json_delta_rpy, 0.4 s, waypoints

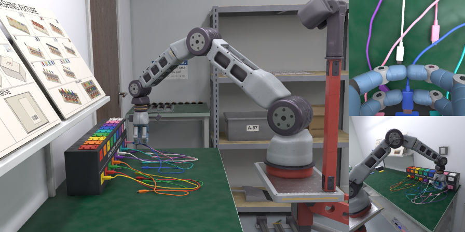R 835 -375 50, 1 1 -100, 2 100 1, 0, tips 19 -7 130, 18 7 130, -18 15 130, -18 -14 131. Base. Camera 656 1373 476, 2 -99 -17, -100 -1 -2

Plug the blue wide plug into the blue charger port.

{"arm": {"position": {"x": 6.0, "y": -1.9, "z": -10.0}, "rotation": {"roll": -0.2, "pitch": -0.1, "yaw": -0.1}, "thumb": {"thumb_x": 0.0, "thumb_y": 2.1, "thumb_z": 0.0}, "index": {"index_x": 0.0, "index_y": -2.0, "index_z": -1.0}, "middle": {"middle_x": 0.0, "middle_y": -2.8, "middle_z": -1.4}, "ring": {"ring_x": 0.0, "ring_y": 2.7, "ring_z": -1.2}}, "base": {"forward": -0.4, "left": 0.2, "turn_left": 0.0}}
